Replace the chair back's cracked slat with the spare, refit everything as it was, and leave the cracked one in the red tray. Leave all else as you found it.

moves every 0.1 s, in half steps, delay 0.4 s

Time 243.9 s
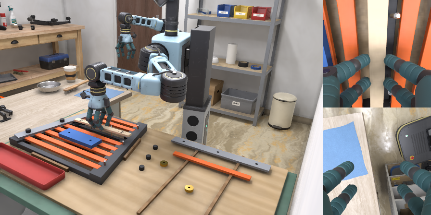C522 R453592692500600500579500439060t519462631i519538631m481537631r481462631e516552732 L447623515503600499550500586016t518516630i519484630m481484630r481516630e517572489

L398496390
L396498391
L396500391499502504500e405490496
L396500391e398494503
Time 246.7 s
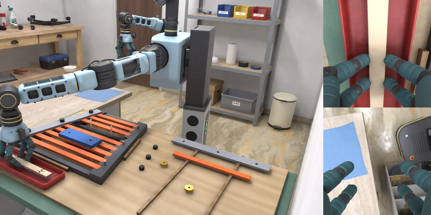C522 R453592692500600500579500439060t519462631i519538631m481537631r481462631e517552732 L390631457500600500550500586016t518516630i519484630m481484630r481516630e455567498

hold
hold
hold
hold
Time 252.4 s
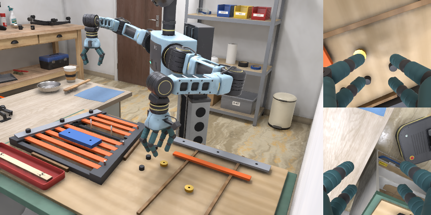C522 R412592642500600500600500497060t519462631i519538631m481537631r481462631e440552712 L509617460500600500427500432032t518524631i519476631m481476631r481524631e572569502

B502494538
B501496529
B500498519
B500499508
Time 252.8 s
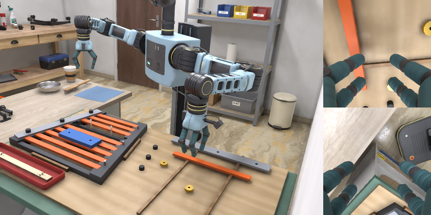C522 R407592622500600500599500517060t519462631i519538631m481537631r481462631e421552696 L537617462500600500442500419032t518524631i519476631m481476631r481524631e591569516

hold
hold
hold
hold
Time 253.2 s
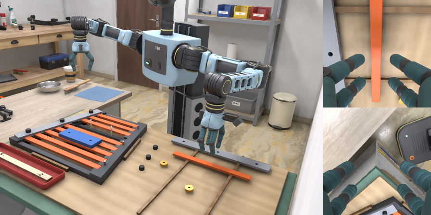C522 R406592613500600500597500526060t519462631i519538631m481537631r481462631e413552688 L550617466500600500449500414032t518524631i519476631m481476631r481524631e599569524

hold
L499516504
L495534506
L495548506499502501500
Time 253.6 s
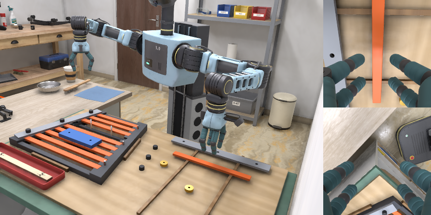C522 R406592613500600500597500526060t519462631i519538631m481537631r481462631e413552688 L551617466500600500450500414032t518524631i519476631m481476631r481524631e599569525

L496552504
L500554503
L500552503
L501544501
L500534503e499506499
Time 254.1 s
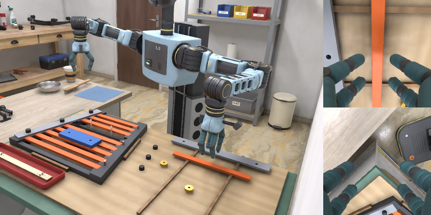C522 R406592613500600500597500526060t519462631i519538631m481537631r481462631e413552688 L550621466500600500449500414032t518524631i519476631m481476631r481524631e599569525

L501524501
L500516503
hold
hold
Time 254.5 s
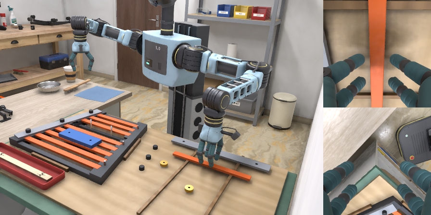C522 R406592613500600500597500526060t519462631i519538631m481537631r481462631e413552688 L550630466500600500449500414032t518524631i519476631m481476631r481524631e599568525

hold
hold
L500500503t500495499i500510500m500510500r500490500
Lt500495499
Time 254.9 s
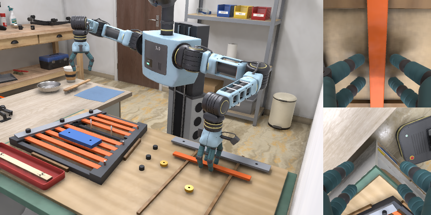C522 R406592613500600500597500526060t519462631i519538631m481537631r481462631e413552688 L550633466500600500449500414032t518524631i519476631m481476631r481524631e599569524

Lt500495500i500506500m500506500r500496500
Lt500496500m500504500r500498500
L501496501t500496501i500498500m500499500r500501500
L501494501t500497499i500506498m500506498r500493498
L501482501t500491496i500518493m500518493r500482493
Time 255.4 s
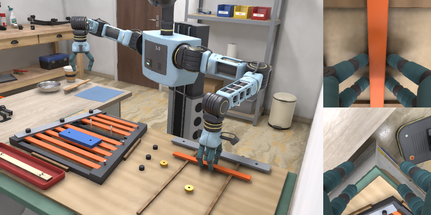C522 R406592613500600500597500526060t519462631i519538631m481537631r481462631e413552688 L550634466500600500449500414022t518520631i519483631m481482631r481518631e599569525

L499468504t500485493i500529487m500528487r500472487
L490442507t500483492i500528485m500528485r500471485
L475422515i500527486m500527486
L440426532t500484493r500472486e485502481
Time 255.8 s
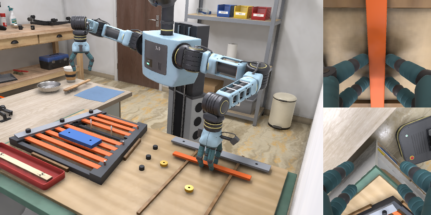C522 R406592613500600500597500526060t519462631i519538631m481537631r481462631e413552688 L550633466500600500449500414018t518517631i519484631m481483631r481517631e599569525

L404442547
L375466560
L363484566
L359494571
